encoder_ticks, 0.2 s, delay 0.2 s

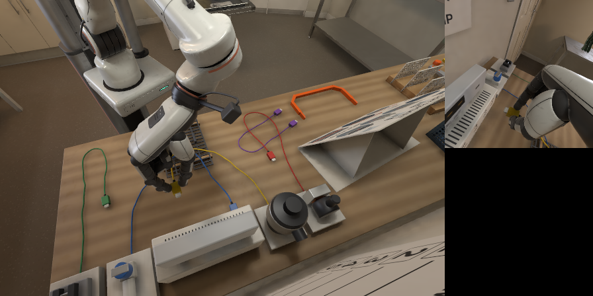R joints 2 25 86 -67 92 103, 665 -176 180, 23 -10 -97, -42 -91 -1, 5, tips 21 47 176, 22 82 178, 10 64 89, -14 61 80, -31 59 72. Torso joints 506. Base. Camera 878 -240 604, -39 41 -82, 72 69 0
2073,2336,3022,1284,3090,3218,5,21,47,176,22,82,178,10,64,89,-14,61,80,-31,59,72,506,0,0,2048

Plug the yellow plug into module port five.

2118,2371,3100,1303,2960,3327,0,24,71,168,26,58,169,9,64,88,-14,60,79,-30,59,72,506,0,0,2048
